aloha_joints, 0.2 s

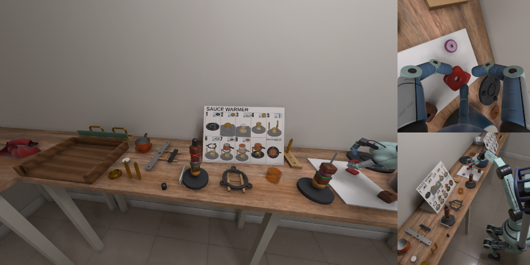R joints 54 29 61 48 62 -8, 540 -450 109, 64 2 -77, 40 -86 32, 39, tips 0 -31 133, 21 12 131, -23 14 132. Torso joints 67. Base. Camera 100 210 478, 88 0 -47, 0 -100 0
[0.938, 0.512, 1.070, 0.835, 1.084, -0.139, 0.28, 0.000, -0.031, 0.133, 0.021, 0.012, 0.131, -0.023, 0.014, 0.132, 0.067, 0.000, 0.000, 0.000]

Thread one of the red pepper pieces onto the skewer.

[0.944, 0.422, 1.094, 0.804, 1.118, -0.065, 0.26, 0.000, -0.030, 0.133, 0.021, 0.012, 0.131, -0.022, 0.011, 0.132, 0.067, 0.000, 0.000, 0.000]
